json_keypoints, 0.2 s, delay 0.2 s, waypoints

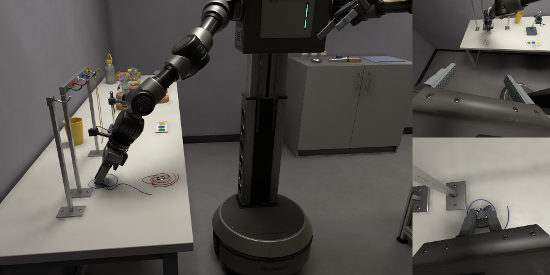R 532 -719 816, 7 -53 -85, -99 -14 0, 25. L 428 45 1257, 22 -75 -62, -95 -2 -32, 110. Camera 1495 -474 1346, -92 10 -38, 11 99 0
{"right": {"points": [523.2, -655.3, 917.0, 554.5, -715.6, 815.6, 509.7, -721.9, 815.6]}, "left": {"points": [400.7, 135.7, 1330.5, 366.0, 43.5, 1236.0, 489.3, 46.7, 1277.0]}}

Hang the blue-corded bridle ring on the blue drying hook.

{"right": {"points": [523.1, -654.0, 945.5, 553.2, -714.4, 844.0, 511.3, -720.7, 844.2]}, "left": {"points": [401.2, 135.3, 1330.4, 366.4, 43.2, 1235.9, 489.8, 46.4, 1276.9]}}
